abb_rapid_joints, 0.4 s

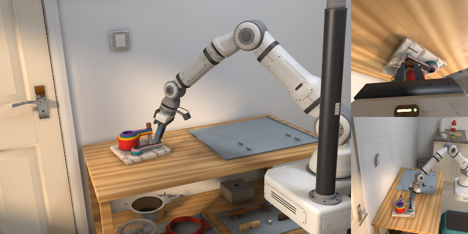R joints -40 39 90 7 28 -14, 569 447 73, 26 29 -92, -75 67 0, 21. Torso joints 403. Base. Camera -833 854 571, 91 -32 -27, -34 -94 -6
MoveAbsJ [-40.2,38.6,90.5,7.1,28.3,-13.6], vmax, fine, tool0;
g_MoveTo 21.0;
Set_torso [403.4];
Set_base [0.0,0.0,0.0];

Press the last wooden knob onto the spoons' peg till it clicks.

MoveAbsJ [-40.2,38.3,90.3,7.0,28.9,-13.5], vmax, fine, tool0;
g_MoveTo 10.7;
Set_base [-0.1,0.0,0.0];
